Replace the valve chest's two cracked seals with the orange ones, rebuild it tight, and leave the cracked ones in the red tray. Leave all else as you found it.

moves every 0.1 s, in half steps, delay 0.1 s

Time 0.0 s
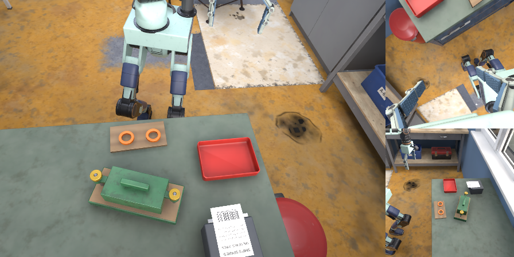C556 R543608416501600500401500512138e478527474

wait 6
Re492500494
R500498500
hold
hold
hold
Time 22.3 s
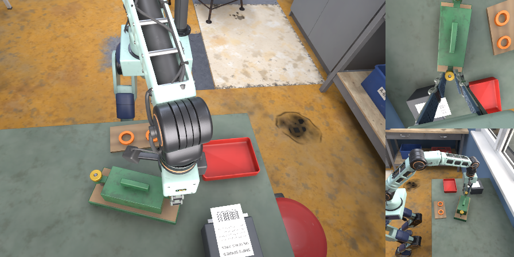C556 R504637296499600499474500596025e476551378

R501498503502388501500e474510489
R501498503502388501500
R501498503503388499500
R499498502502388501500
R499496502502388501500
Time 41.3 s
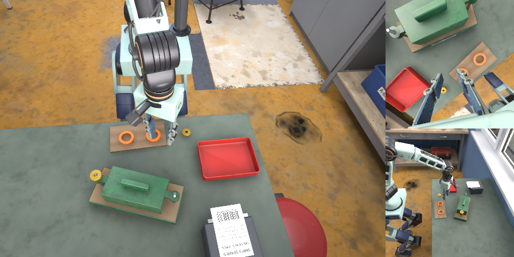C556 R490641336500600500409500542042e465532410

R425470437499608502500e484514469
R427472436499608502500
R424474434499608502500
R427478436499608502500
R433484443499598502500
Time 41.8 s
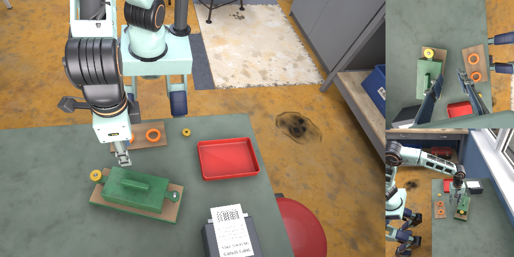C556 R469632318500600500489500599042e461536401

R442490450497584501500
R459494466497560501500
R477498479499536502500
R489498490499518502500
hold
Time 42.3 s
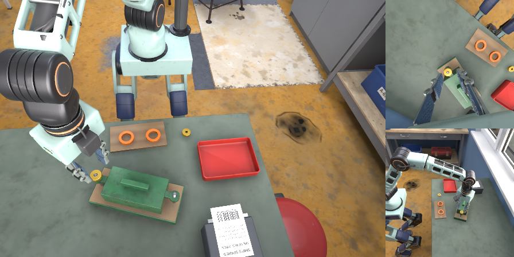C556 R456629307500600500554500584042e460541392

R500500500
hold
hold
hold
R500510500
R499520497
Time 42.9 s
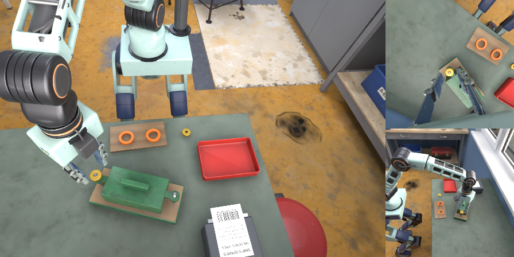C556 R456629306499600500556501583042e460541392

R499528497e490506493
R500530500
R497526501
R500518500
R501508498
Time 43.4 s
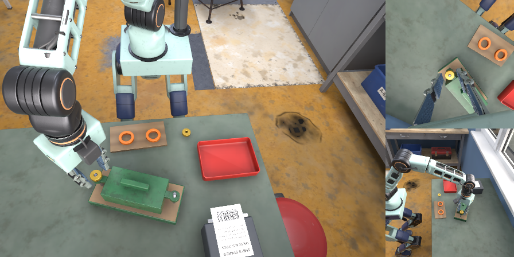C556 R455636306499600500556500583042e458542390

R500502500
hold
R500500500500500500460
R500500500501500498460
R500500500501500498460
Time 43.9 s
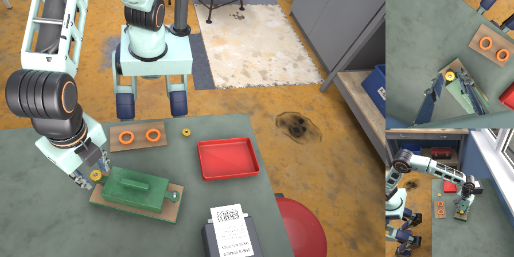C556 R456637306499600500556500583038e458543390

R500500500500500500467
R500500500
hold
hold
hold
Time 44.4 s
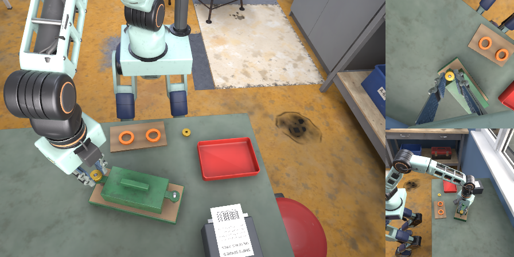C556 R456637306500600500556500583025e458543389

R500500500500456500500
R500500500500412500500
R498500499500394500500
R498500499500394500500
R498500499500394500500e472504502
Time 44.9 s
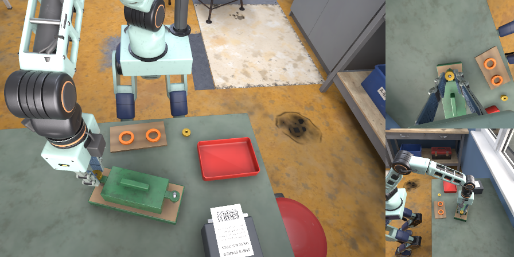C556 R456637306500600500497500600025e456543390

R498500499500392500500
R498498499500394500500
R498498499500394500500
R498498499500394500500
R498498499500394500500e470512501
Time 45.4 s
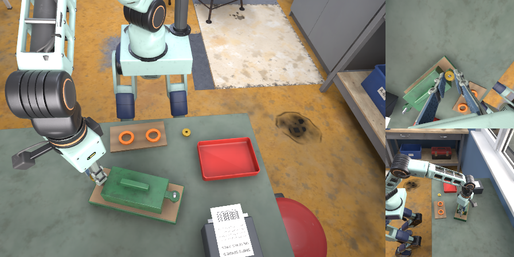C556 R456637306500600500414500552025e449544390

R498498499500392500500
R498498499500392500500
R496498498500394500500
R496498498500394500500
R496498498499394502500e468514497
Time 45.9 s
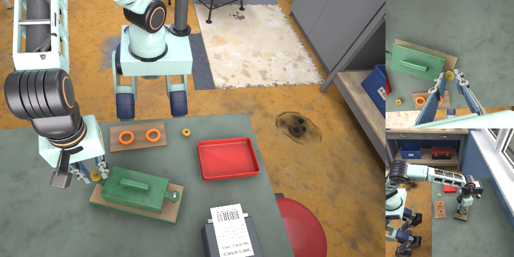C556 R456637306500600500411500455025e442547390

R496496498499392502500
R496496498499392502500
R496496498499394502500
R495496497499396502500e471520496
R495496497499394502500
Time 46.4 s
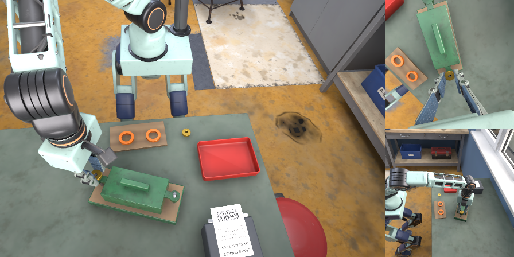C556 R456638306500600500490500401025e435551390

R495496497499394502500
R495496497499394502500
R494496499499394502500e471524496
R494496499499400502500
R494496499497432501500
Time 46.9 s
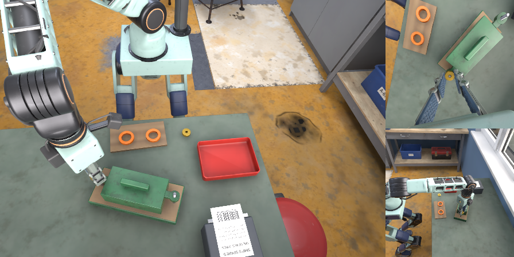C556 R456638306500600501578500437025e427557388

R495496497497466501513
hold
R497498501500498500500
hold
hold
hold
